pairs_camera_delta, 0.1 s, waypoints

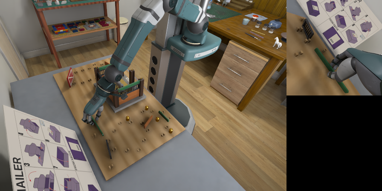R -226 112 762, -18 70 69, -66 43 -61, 15, tips 15 31 124, 24 61 126, 6 62 126. Base. Camera 653, 6 -71 -70

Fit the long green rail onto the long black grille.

position x=+0 y=+0 z=+0 rotation rx=+0.4 ry=+0.5 rz=-0.3 grip=-10 thumb thumb_x=+0 thumb_y=+5 thumb_z=+0 index index_x=+0 index_y=-6 index_z=+0 middle middle_x=+0 middle_y=-6 middle_z=+0 | base forward=+1 left=+0 turn_left=+0.0
